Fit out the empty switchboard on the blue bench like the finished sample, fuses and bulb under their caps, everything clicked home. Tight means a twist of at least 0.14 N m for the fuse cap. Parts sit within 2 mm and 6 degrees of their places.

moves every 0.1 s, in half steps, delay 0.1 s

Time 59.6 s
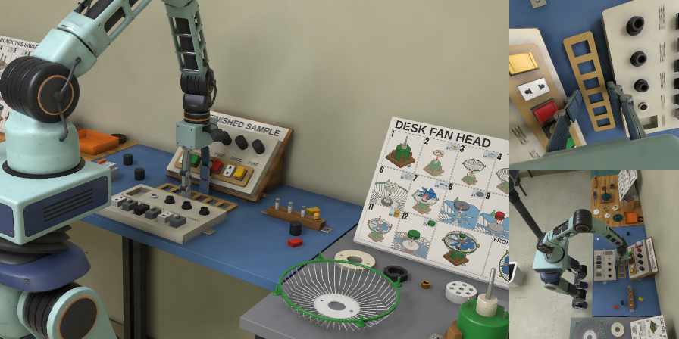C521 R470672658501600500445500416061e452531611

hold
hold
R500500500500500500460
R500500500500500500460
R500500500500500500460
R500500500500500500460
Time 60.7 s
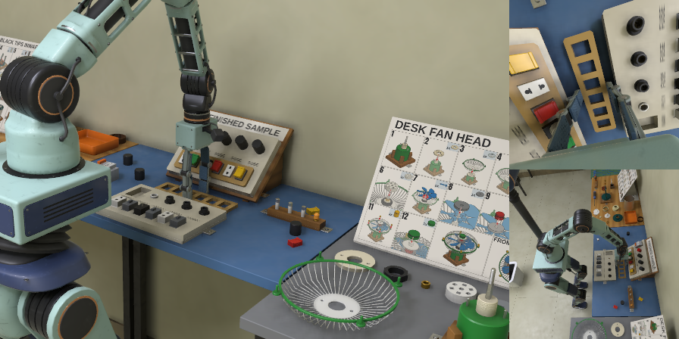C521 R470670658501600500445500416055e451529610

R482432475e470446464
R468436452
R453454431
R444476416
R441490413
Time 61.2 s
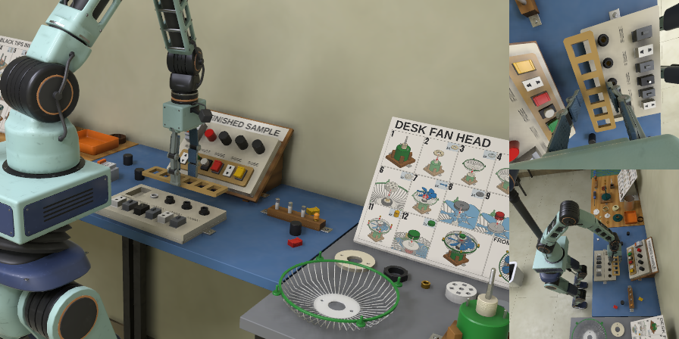C521 R460656643501600501445501416055e441514598

R440498410
R442502411
R448510422
R460518444
R478518469
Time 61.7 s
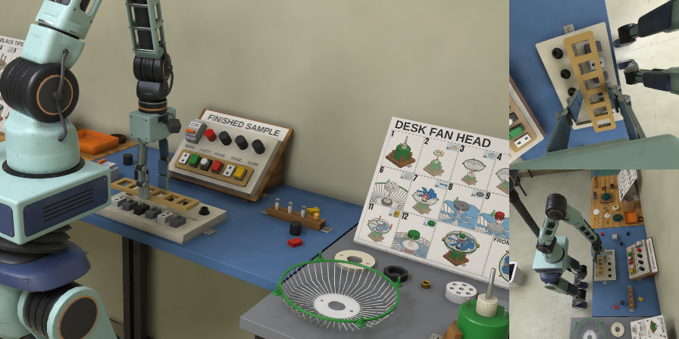C521 R446658622501600501445501416055e434507592

R492508488
hold
R500500500
hold
R500508500
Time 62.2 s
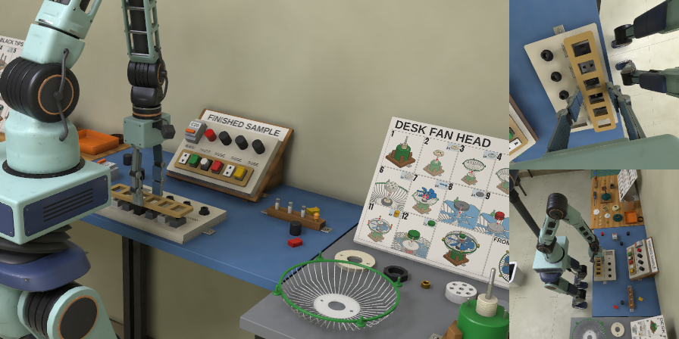C521 R445659621501600500445500416055e434508592

R500520500
R500526500
R502522501
R500516500
R500516500500502500500
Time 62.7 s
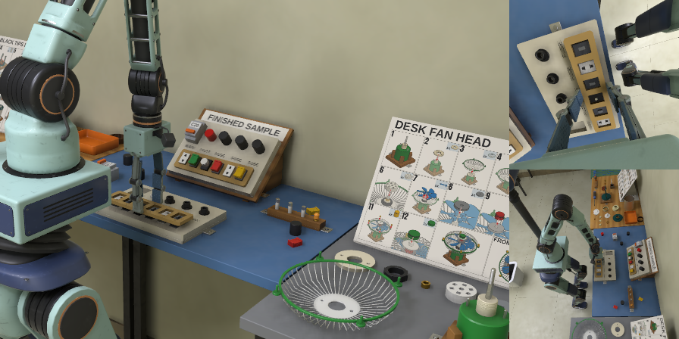C521 R445665621501600500445500416055e436511598

R500518500
R500518500
R500516500
R502518501
R502520501
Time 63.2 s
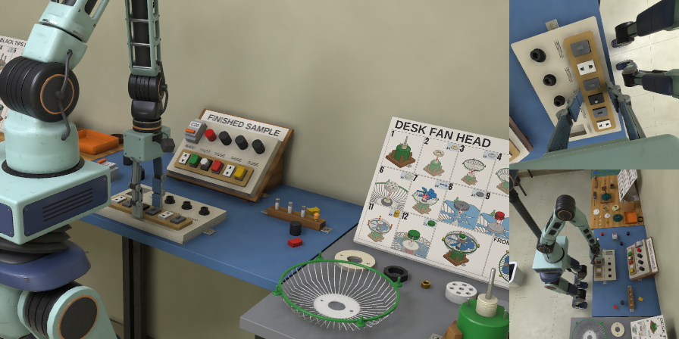C521 R445667621501600500445500417055e437513601

hold
hold
hold
R502506501
R502498501
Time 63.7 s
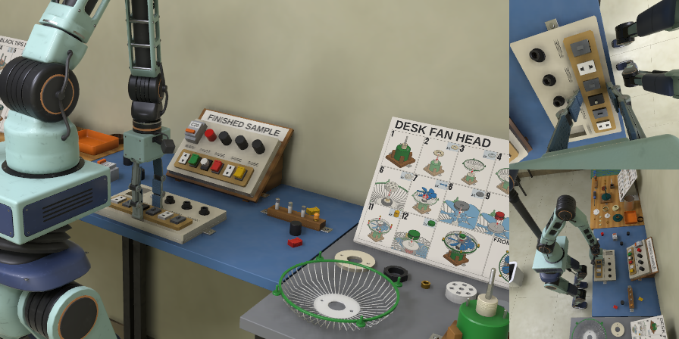C521 R445668621501600500445500416055e437513601

R502496501
hold
hold
R502496501500500500510
R502496501500500500509
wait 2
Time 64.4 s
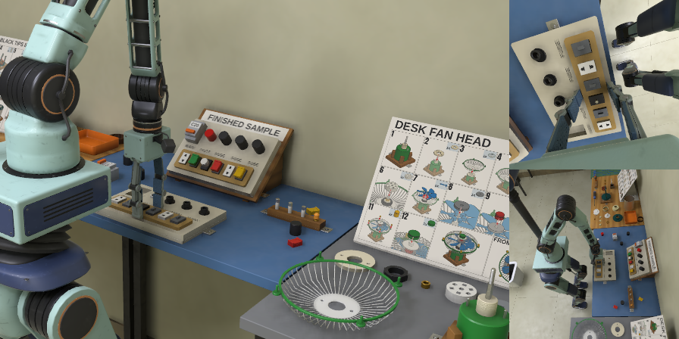C521 R445667621501600500445500416064e437513600

R498490499
R498474499
R486460507500508500500
R462458523500520500500
R442466534500536500500
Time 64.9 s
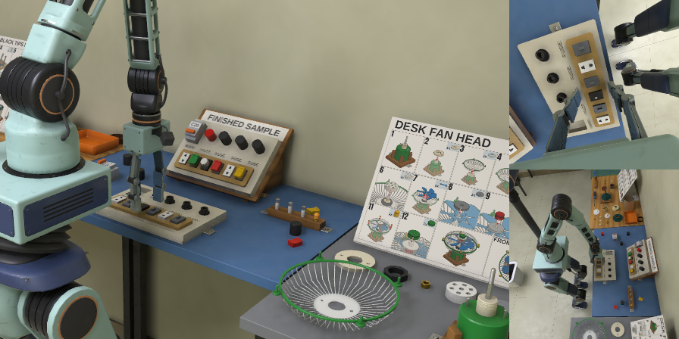C521 R443661622501600500441500419064e431508595

R434480540500552500500
R433492541500560500500
R431498541499564502500
R431498541499564502500
R433498541502564501500
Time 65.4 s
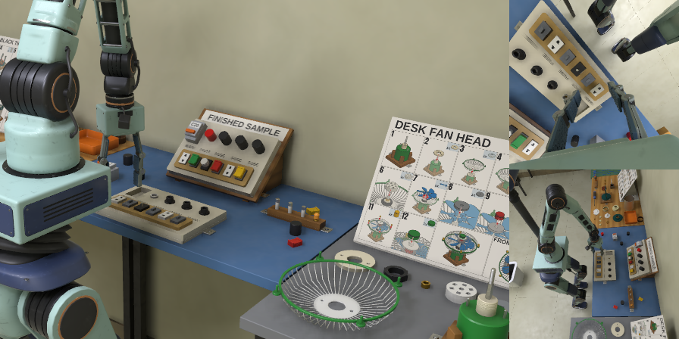C521 R424657633501600500409500458064e416507600

R431498541502564501500
R432500539502564501500
R431500541500564500500
R431500541500564500500
R430500542502562501500
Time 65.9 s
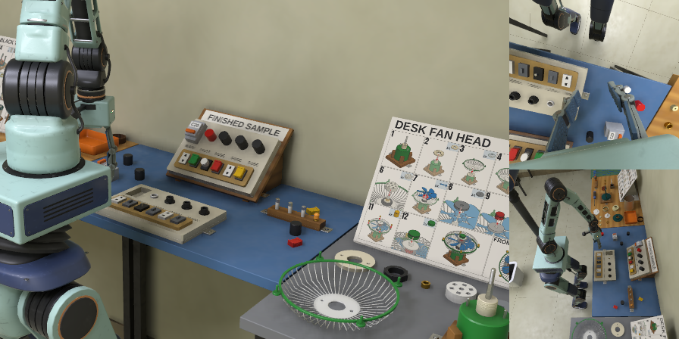C521 R405656644501600500402501518064e400509605

R428504542502560501500
R434508540502546501500
R448518530499524502500
R468516519499508502500
R488508508502502501500
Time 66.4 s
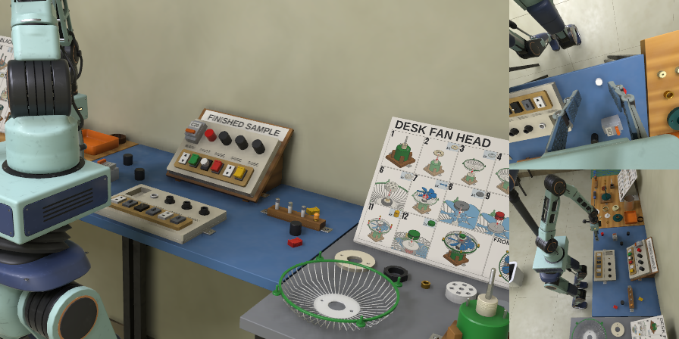C521 R389659654500600499416500554064e388514610

hold
hold
hold
R499514502500500500469
R497530501
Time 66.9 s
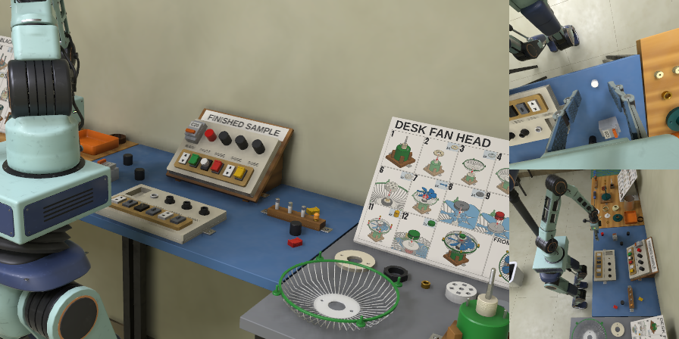C521 R388659655500600501416500555064e388515611

R497544501
R500550500
R502546501
R500536500
R498518499
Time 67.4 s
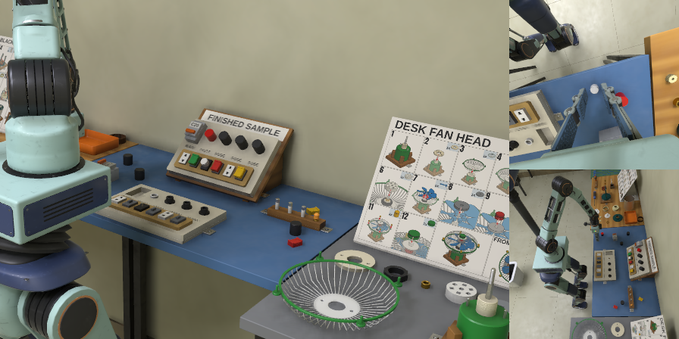C521 R388671655500600500416500555033e387522620

R500504500
hold
hold
R500500500500500500467
hold
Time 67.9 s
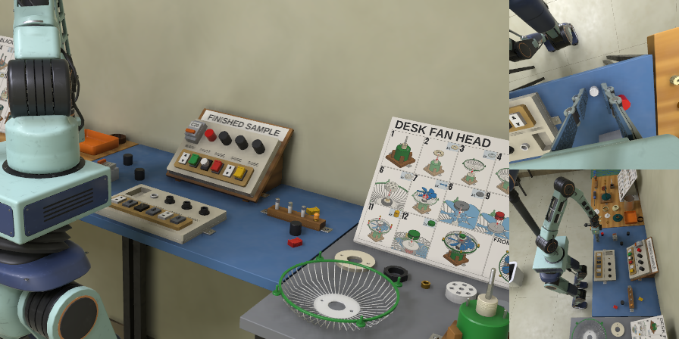C521 R388672655500600500416500555033e387522620

hold
hold
hold
hold
R500498500
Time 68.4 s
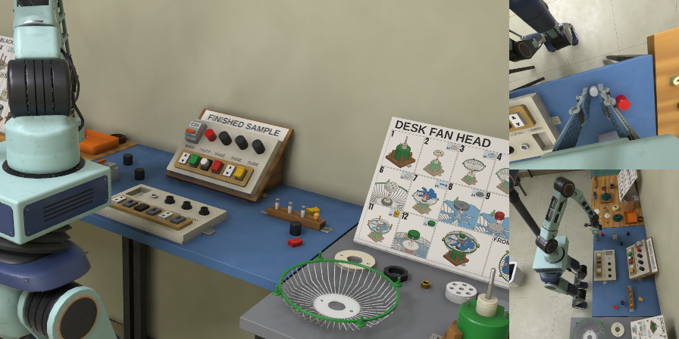C521 R388672655500600500416500555018e387522620

R503480499500502500500
R506460496500506500500
R521442487500522500500
R540434478500540500500
R560446466500554500500
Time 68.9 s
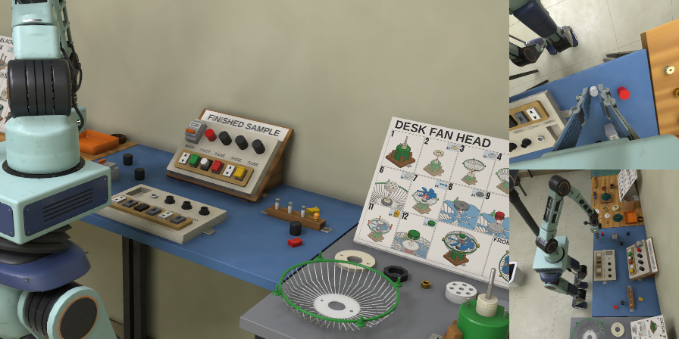C521 R392661652500600501427499568018e389514611

R572466456497558501500
R578482454498560499500
R580492453498562499500
R581498451498560499500
R581500451500560500500
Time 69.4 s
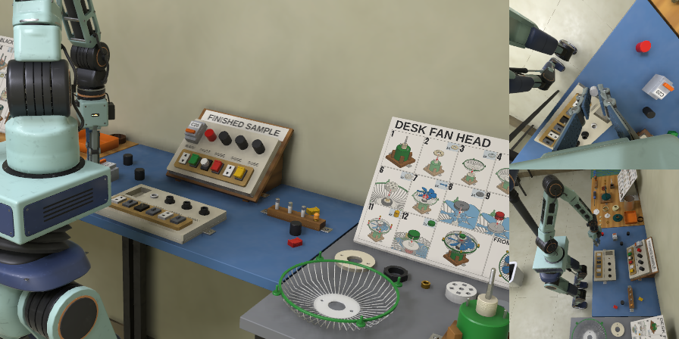C521 R413656640499600500474499597018e398508603

R581500451501562498500
R580500453499560497500
R580504453498554499500
R578508454498544499500
R562516461498528499500
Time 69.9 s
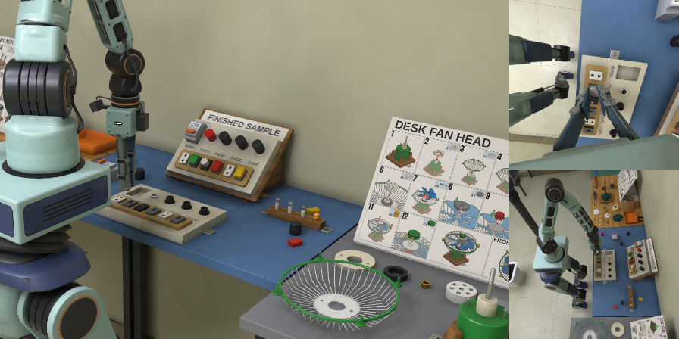C521 R435657627499600501526499597018e409507602

R540520476
R520514489501502498500
hold
hold
hold
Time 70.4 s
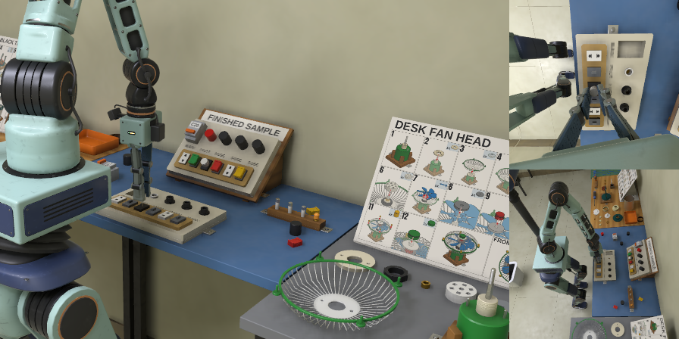C521 R440659624500600501531499595018e414508604

R499506502
R499512502
R499518502
R500520500
R500518500
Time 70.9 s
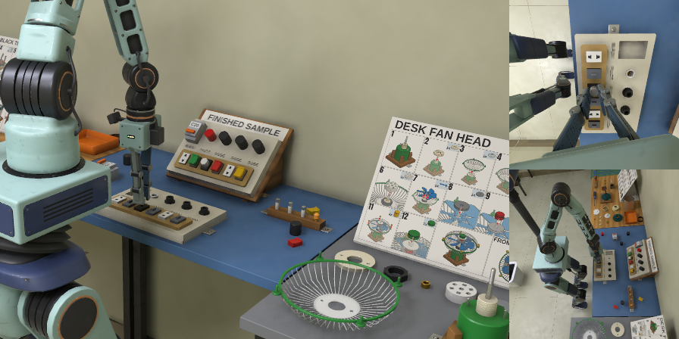C521 R440663624500600501531499595018e417510606

R500516500
R500512500
R500512500
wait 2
R500504500
R500496500
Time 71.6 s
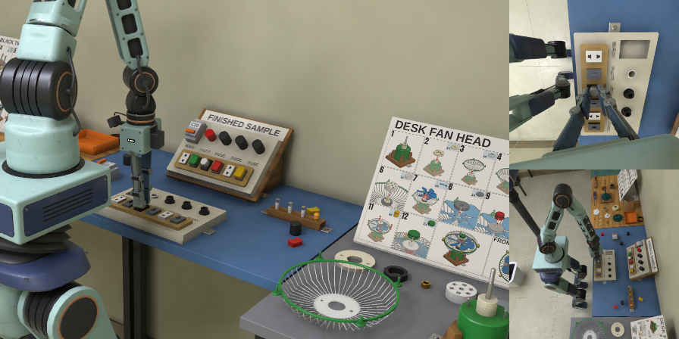C521 R440664624500600501531499595018e418511607

R500494500
hold
hold
R500496500500500500524
hold
hold
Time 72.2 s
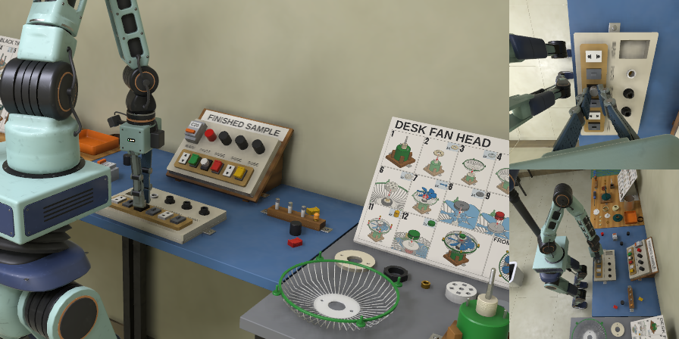C521 R440663624500600501531499595025e417511607

hold
hold
hold
R500498500
R500484500
R505468498
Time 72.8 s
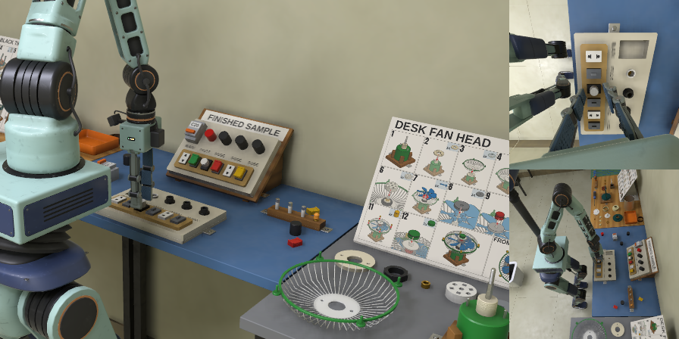C521 R440662624500600501531499595042e416510605

R534466490500504500500
R568476483500508500500
R590488477497514501500
R598494474498520499500e537512509
R598498474500524500500
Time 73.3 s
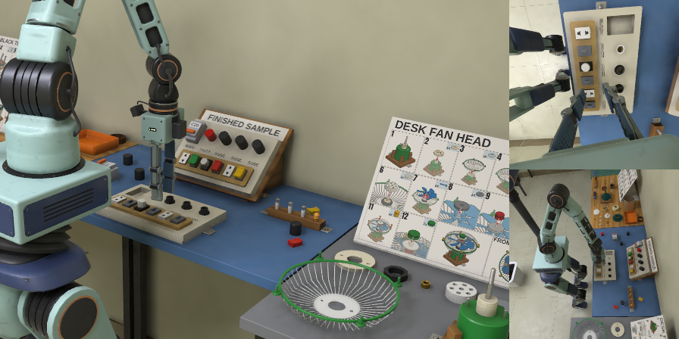C521 R458656619500600501541499591042e421509602

R600500474500524500500
R602500473499524497500
R600500474499524497500
R600500474501524498500
R600500474500524500500
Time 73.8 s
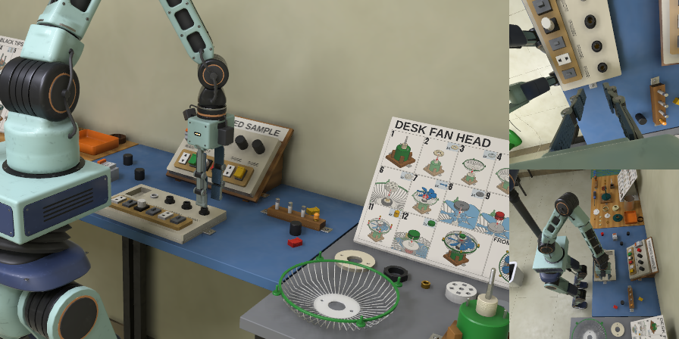C521 R485655612500600501560499580042e435515605

R600500472500524500500
R597500475501524498500
R597502475501524498500
R600502474499524497500
R600504472499520497500
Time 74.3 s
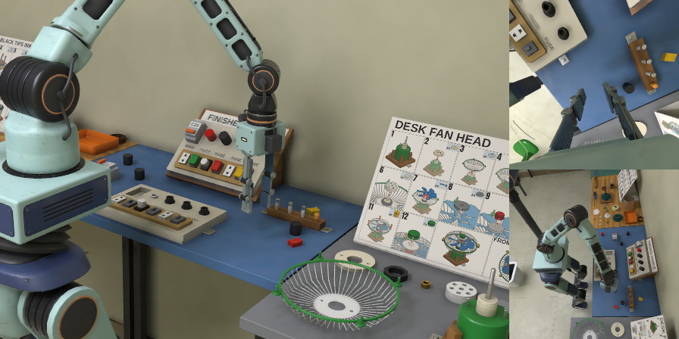C521 R512655605500600501577500564042e450525607

R592506476501516498500
R573514481501510498500
R546520489
R523514497
R507504499
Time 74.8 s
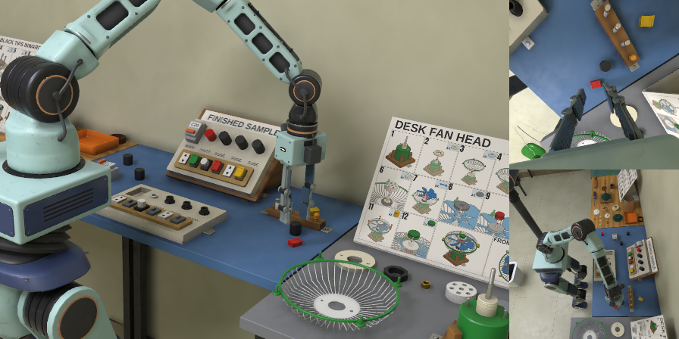C521 R529659601500600501581500558042e461534606

hold
hold
hold
hold
R500514500500502500500
R502530501500504500500
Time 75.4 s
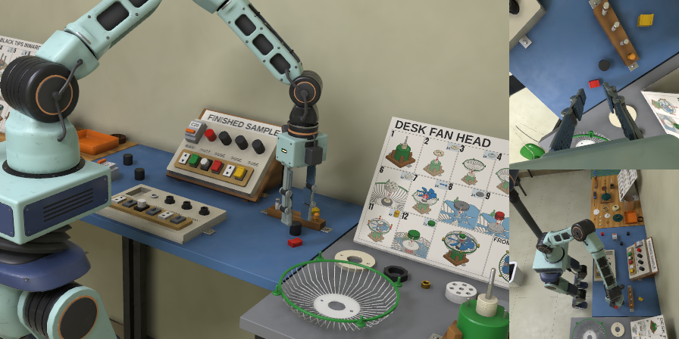C521 R529659601501600501581499558042e461534606

R502544501500504500500
R500548500500506500500
R501546498e515530511
R502534501
R500518500
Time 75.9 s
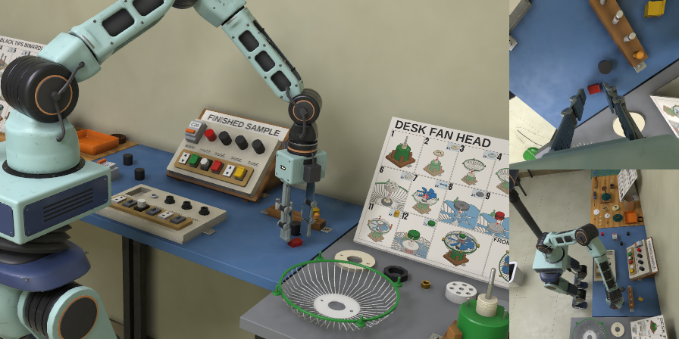C521 R530670601500600500584500555042e466542608

R500506500
hold
hold
R500500500500500500460
R500500500500500500460
R500500500500500500460
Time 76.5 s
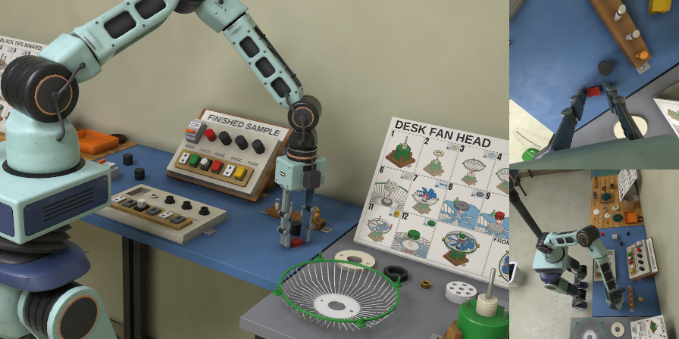C521 R530672601500600501584499555040e466542608

R500500500500500500465
hold
hold
R500496500
R498476499
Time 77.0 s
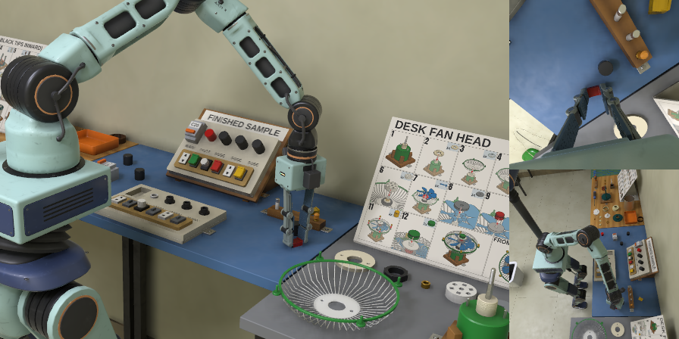C521 R530672601500600501584499555027e466542608

R491454501500498500500
R466436508500494500500
R440432514500490500500
R416448519499486502500
R402470522499484502500
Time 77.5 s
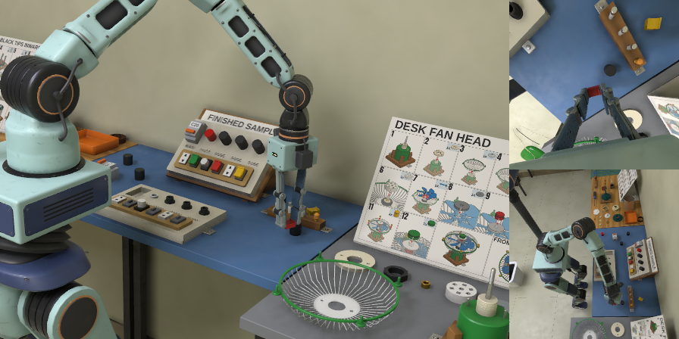C521 R520658603501600501580498559027e453527607

R395488523499484502500
R393496523499482502500
R395500523499482502500
R392502524499484502500
R392500524499484502500
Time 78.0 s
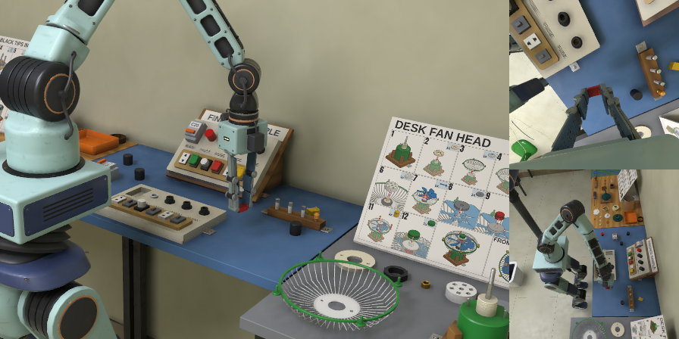C521 R492656609501600501570498571027e437515605

R395500523499484502500
R395500523499484502500
R395502523499484502500
R397504524499486502500
R399508523501488503500
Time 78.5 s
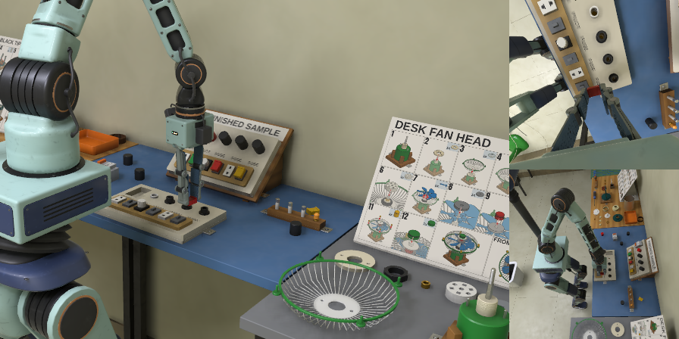C521 R463656616500600501559499581027e421509603

R420516516502492501500
R448520511
R476514505
R492504503499500502500
R500500500
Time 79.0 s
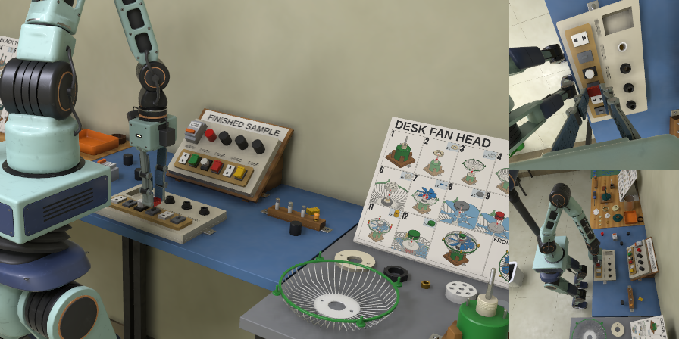C521 R448660619500600501555499584027e417509604

hold
hold
R499506502
R499512502
R502514501
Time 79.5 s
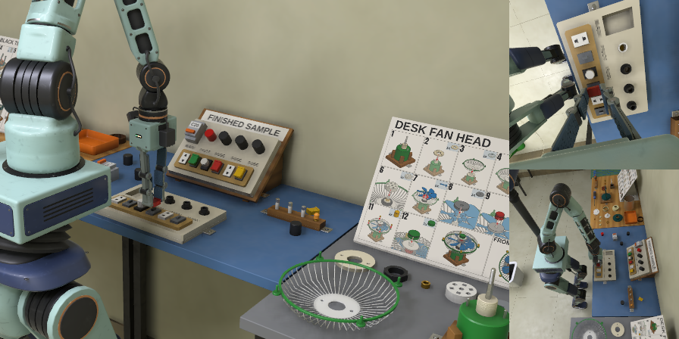C521 R448661619500600501555499584027e418510605

R502512501
R499506502
hold
R497504501
R496506498
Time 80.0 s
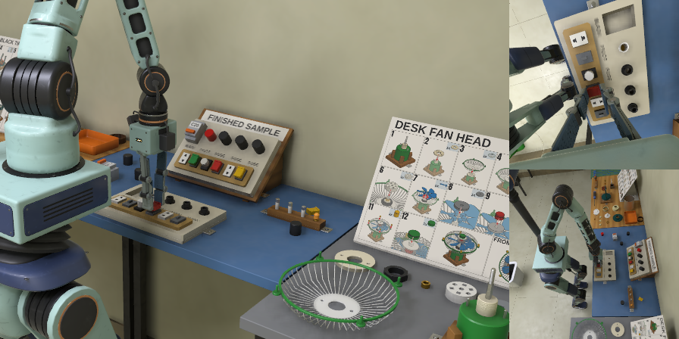C521 R448662619500600501555499584027e420511606

hold
R501504498
R503506499
R502512501
R501514503
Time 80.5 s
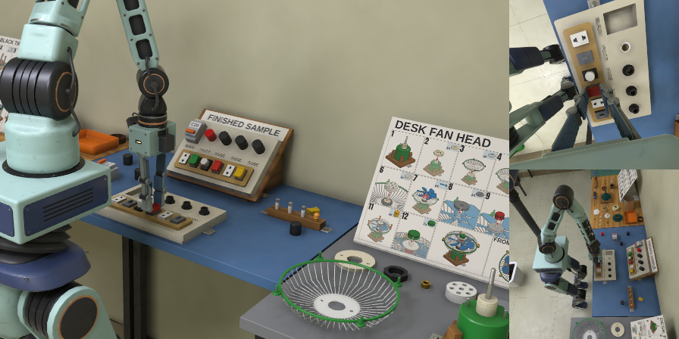C521 R448663619500600501555499584027e421511606

R501516503
hold
hold
R502504501
R500496500
R500494500
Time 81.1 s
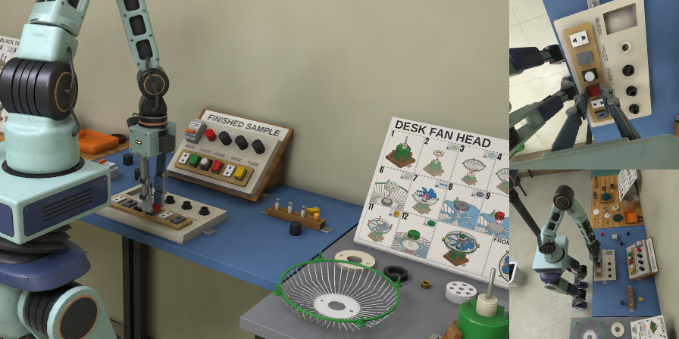C521 R448663619500600501555499584027e421511606

hold
hold
R500496500500500500514
hold
hold
hold
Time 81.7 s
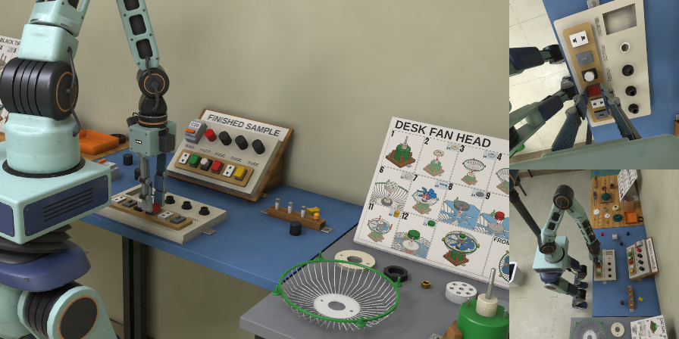C521 R448663619500600501555499584039e420511606

R500498500
R504484502
R512468503
R543470511500504500500
R576480521500510500500
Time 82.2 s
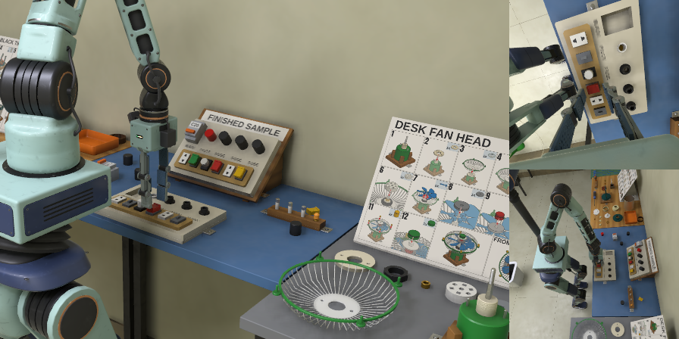C521 R449658620500600501555499584042e417509604

R597490527499516502500
R603496528500520500500e532534537
R603498528500522500500
R605498529501524498500
R605500529501524498500
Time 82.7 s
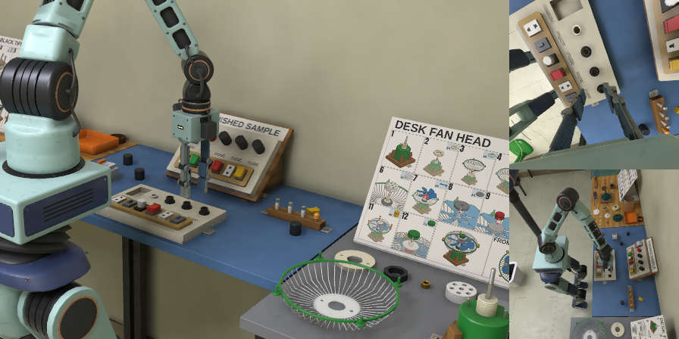C521 R476656627499600501568500573042e427518613

R605500529501524498500
R603500528501524498500
R603500528501524498500
R604500530501524498500
R604500530501522498500
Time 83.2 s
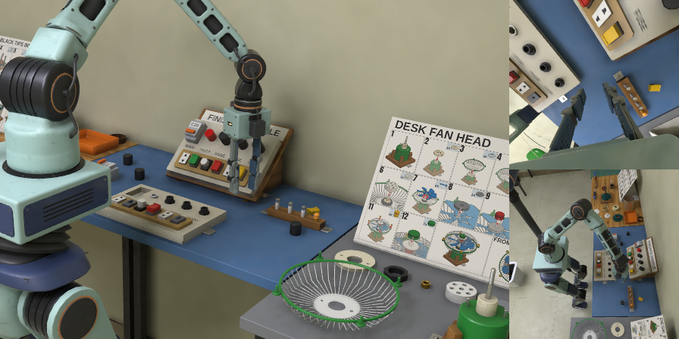C521 R505655635499600500583500556042e440532621

R605500529501524498500
R603500528501524498500
R602502530503520499500
R601506529503516497500
R580516520
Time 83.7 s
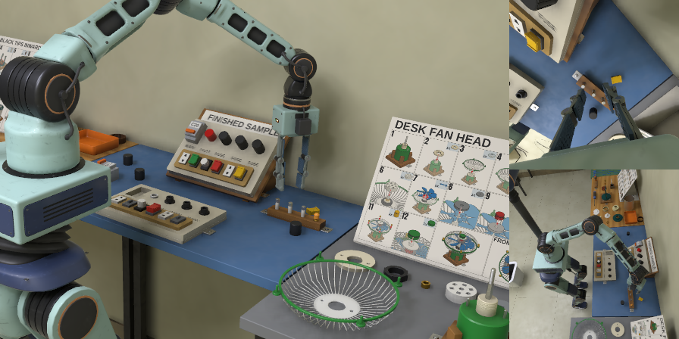C521 R533655643499600500593501537042e458552622

R552520515501504498500
R527512509
R509504504
hold
hold
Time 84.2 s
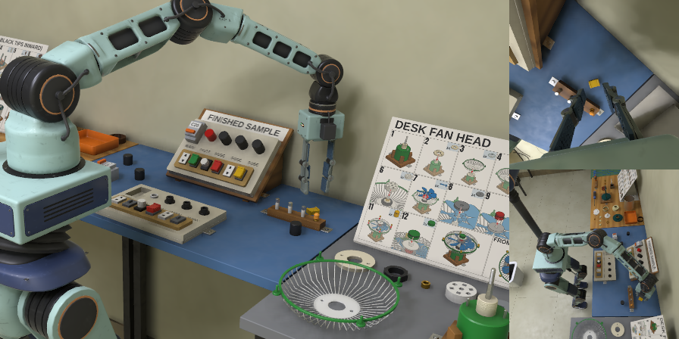C521 R543658645500600500594500535042e464559620

R499514502
R502530501
R502544501500498500500
R500550500
R499546502
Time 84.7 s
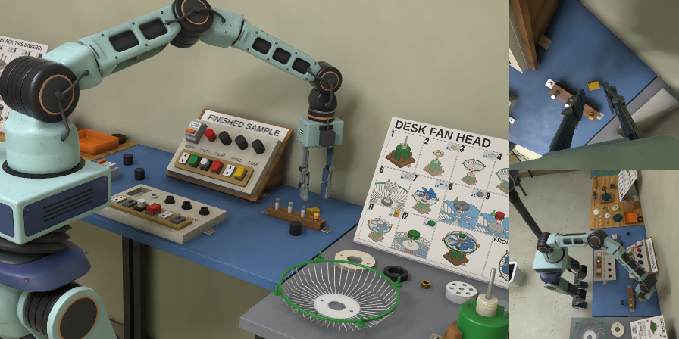C521 R543665646500600500594500535042e466564621

R500536500
R500518500
hold
hold
hold
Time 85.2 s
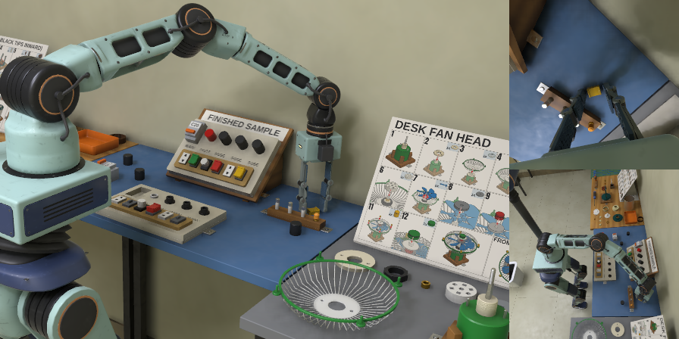C521 R543671646500600500594500535042e466567621

R500500500501500498460
R500500500501500498460
R499500502500500500460
hold
hold
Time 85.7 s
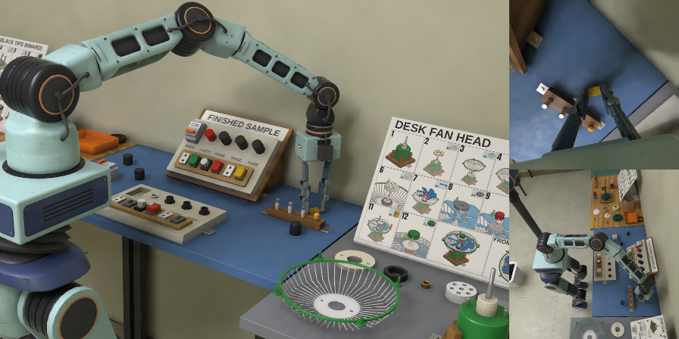C521 R543671646501600500594499535028e466566621

hold
R498490499
R498470499
R485448494500496500500
R464434483500490500500e462430508
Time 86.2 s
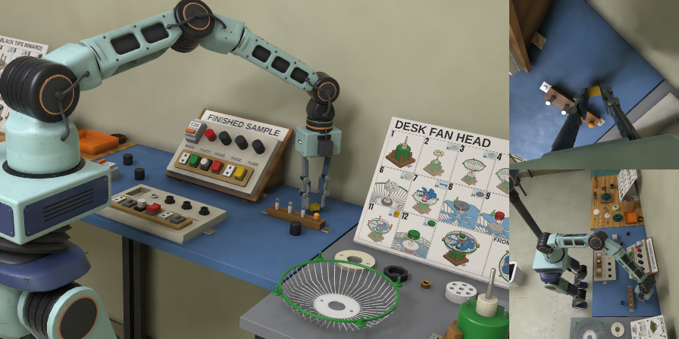C521 R541666645501600501593499536027e464561621

R442436472500484500500
R423454466499480502500
R412476461497478503500
R407490459497476503500
R407498457499476502500
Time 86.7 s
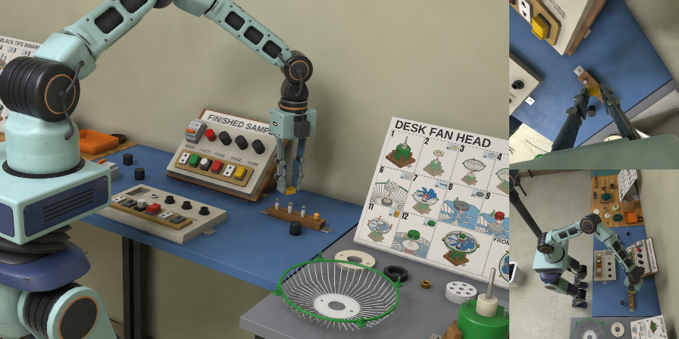C521 R521655636501600501585499553027e449538621

R406500456499478502500
R407500457497478501500
R407500459497476501500
R407500459499476502500
R409500458499478502500
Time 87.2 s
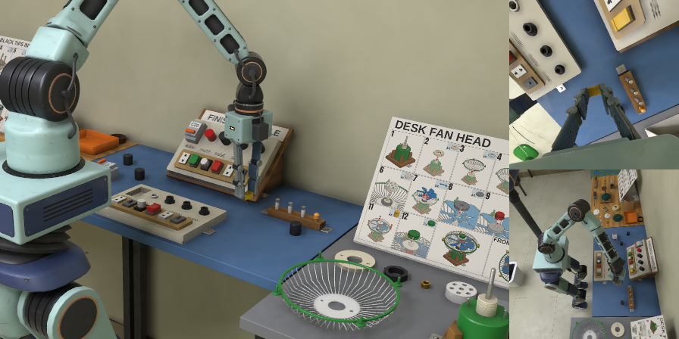C521 R496655624501600502572498570027e436522613

R407502457499478502500
R407502457499478502500
R407502459499480502500
R408506460497482501500
R421512465497488501500
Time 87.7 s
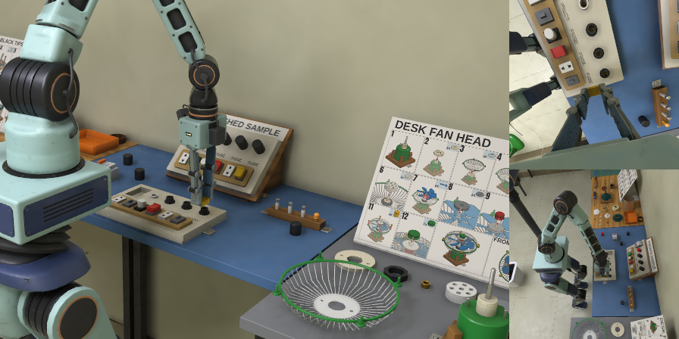C521 R471656613501600502557498582027e428511603

R444520474499494502500
R469518485
R490510494499500502500
hold
hold
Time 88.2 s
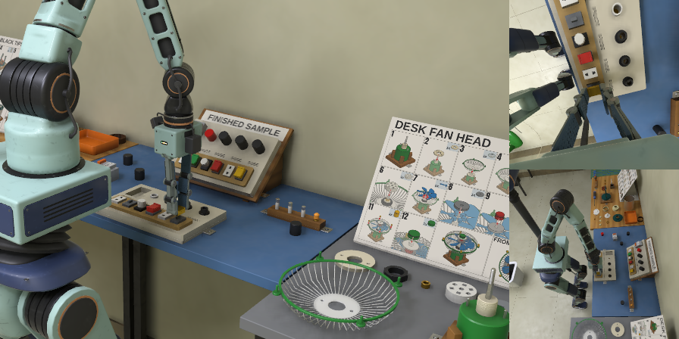C521 R463660609500600501555499584027e428510601

R500506500
R499512502
R501514503
R502510501e507508509
R500506500
